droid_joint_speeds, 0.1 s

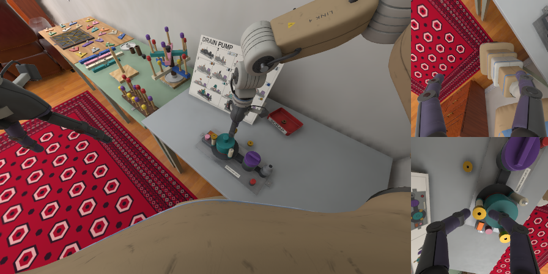R joints 112 14 -124 102 -59 15 30, 369 -192 119, 0 0 -100, -83 56 0, 32, tips 0 -24 146, 0 24 147. L joints 151 40 -122 132 -67 41 -93, 265 242 307, 0 0 -100, 0 -100 0, 126, tips 0 75 146, 0 -74 147. Torso joints 570. Base. Camera 68 -40 568, 53 -6 -84, -15 -99 -2

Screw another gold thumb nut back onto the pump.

[0.09, -0.07, -0.18, -0.02, 0.18, 0.13, -2.23, 0.75, 0.000, 0.000, 0.000, 0.000, 0.000, 0.000, 0.00, 0.00, 0.00, 0.00, 0.00, 0.00, 0.00, 0.00, 0.000, 0.000, 0.000, 0.000, 0.000, 0.000, 0.000, 0.000, 0.000, 0.00]
